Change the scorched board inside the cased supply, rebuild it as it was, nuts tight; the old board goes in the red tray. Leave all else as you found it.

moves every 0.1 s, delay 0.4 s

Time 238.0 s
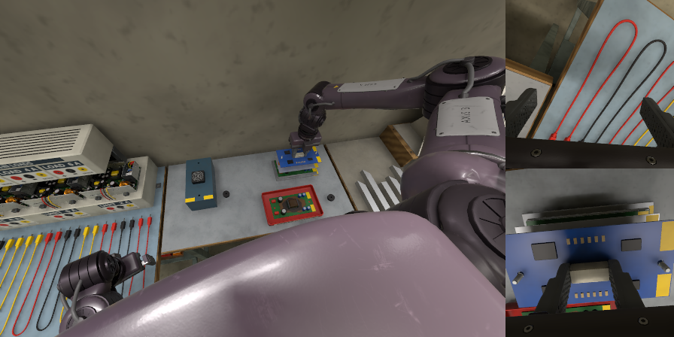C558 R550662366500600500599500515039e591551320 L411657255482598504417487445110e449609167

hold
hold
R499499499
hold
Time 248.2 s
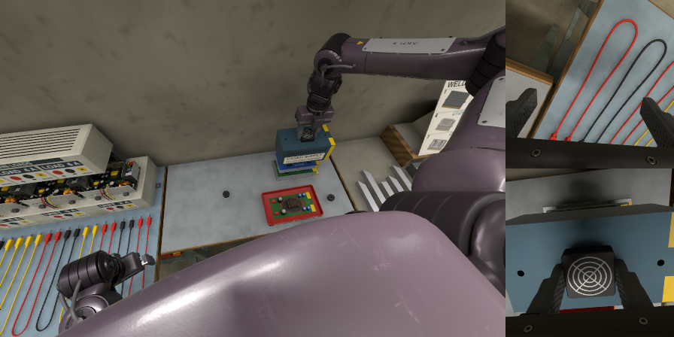C558 R550632365500600500599500515050e597536314 L410657255482598503417487445110e449609167

hold
R498498498
R497498497
hold
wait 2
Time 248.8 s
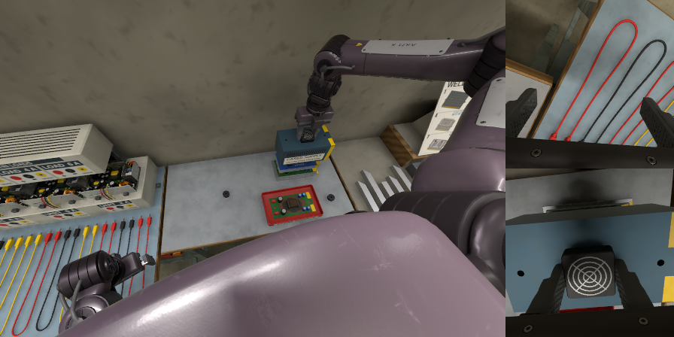C558 R550632366500600500599500515050e596536314 L411657255482598504417487445110e449609167

R500507499
R500516499
R500521498e497514505
R499521499e497517505
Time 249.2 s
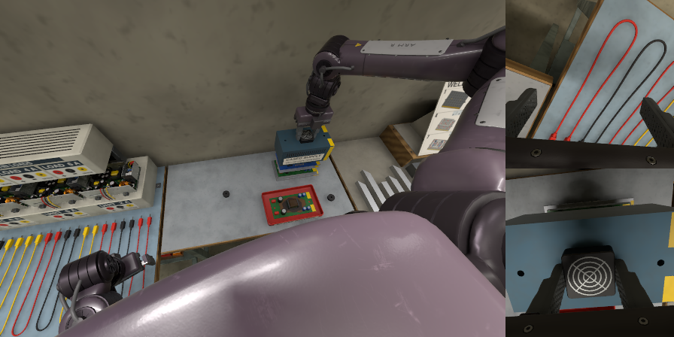C558 R550632365500600500599500515050e596536314 L411657255482598504417487445110e449609167

R500521498e497515504
R499520498e495512505
R500520498
R499520499
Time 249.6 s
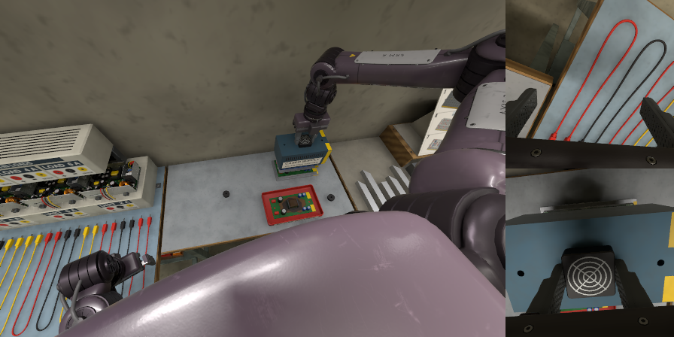C558 R550640365500600500599500515050e596540316 L411657255482598504417487445110e449609167

R500516499
R500510498
R500503498
R499499498
